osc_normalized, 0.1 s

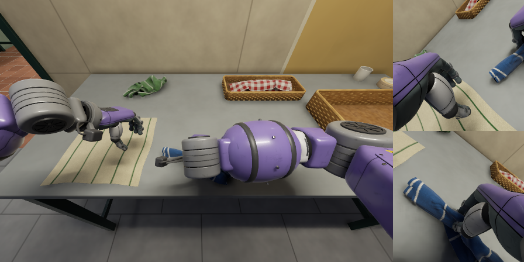R 435 -1 27, 1 0 -100, 100 -8 1, 0, tips 15 45 122, 21 57 126, 4 55 125, -12 50 121. L 461 196 104, 0 0 -100, -92 39 0, 49, tips 15 -15 125, 21 -79 125, 4 -79 125, -13 -80 122. Base. Head 0 49. Camera 178 0 460, 66 0 -75, 0 -100 0

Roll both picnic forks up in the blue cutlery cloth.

[0.000, 0.000, 0.000, 0.000, 0.000, 0.000, 1.00, -0.001, -0.016, 0.008, 0.001, 0.010, 0.008, 0.000, 0.000, 0.000, 0.000, 0.000, 0.000, 0.000, 0.000, 0.000, 0.000, 0.000, 0.000, -0.04, 0.000, 0.000, 0.000, 0.000, 0.000, 0.000, 0.000, 0.000, 0.000, 0.000, 0.000, 0.000, 0.000, 0.000, 0.000, 0.000, 0.000]
